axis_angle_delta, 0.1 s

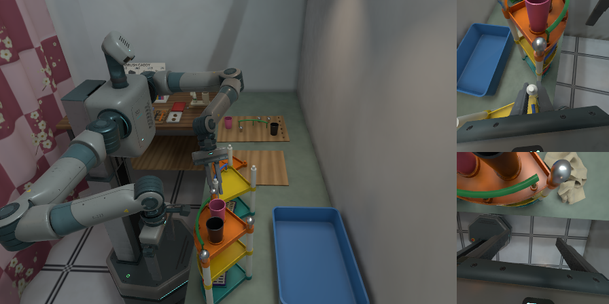R 384 -580 256, 0 0 -100, 0 -100 0, 128. L 491 -273 240, 22 -47 -85, -90 -43 0, 21. Base. Camera 668 -1091 1031, -12 80 -59, 99 14 -2

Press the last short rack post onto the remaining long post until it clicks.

right position: 0.0 0.0 0.0; rotation: -0.63 -0.77 0.09 0.1
left position: 0.0 0.0 -1.5; gripper: 0.0
base: 0.0 0.0 0.0
